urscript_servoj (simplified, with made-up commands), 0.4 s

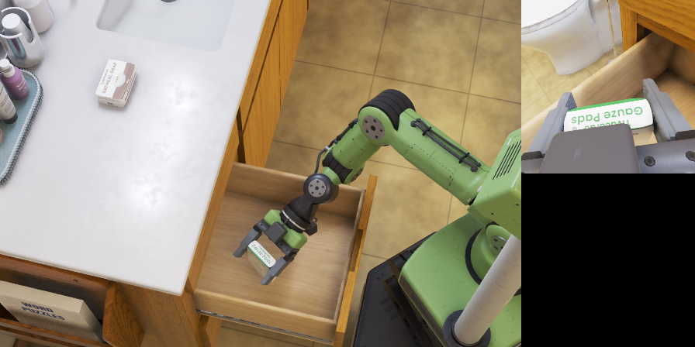R joints -13 82 18 94 -44 -1 -86, 313 406 587, -17 87 -46, 98 20 1, 75. Torso joints 10. Camera -249 663 2283, 39 -20 -90, -51 -86 -3
servoj([-0.2231, 1.4309, 0.3169, 1.6461, -0.7726, -0.0130, -1.4969])
rq_move(51)
set_torso([0.010])

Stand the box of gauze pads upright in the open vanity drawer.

servoj([-0.2478, 1.6802, 0.3059, 1.3729, -0.7778, 0.0374, -1.5120])
rq_move(58)
